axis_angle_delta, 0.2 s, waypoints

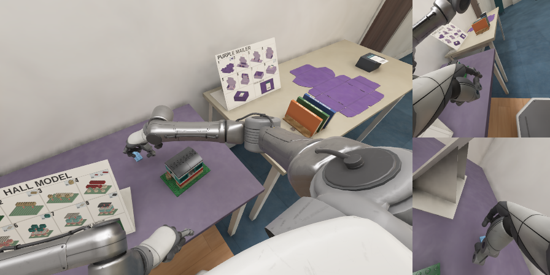R 673 -72 105, 2 4 -100, 52 85 4, 28, tips 15 20 122, 17 80 123, 7 47 80, -11 44 71. L 272 -33 128, -8 -6 -99, -50 87 -2, 0, tips 27 -85 102, 31 -119 131, 5 -43 71, -11 -40 63. Base. Camera 122 -42 778, 55 -36 -75, -54 -84 0

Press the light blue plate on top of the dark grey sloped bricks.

right position: 2.1 0.3 -1.3; rotation: 0.04 -0.08 -1.00 9.5; gripper: 2.4; thumb: 0.0 0.2 0.1; index: 0.0 -0.3 0.0; middle: 0.0 0.0 -0.1; ring: 0.0 0.0 0.0
left position: 0.0 0.0 0.0; thumb: 0.0 0.0 0.0; index: 0.0 0.0 0.0; middle: 0.0 0.0 -0.1; ring: 0.0 0.0 0.0
base: 0.0 0.0 0.0
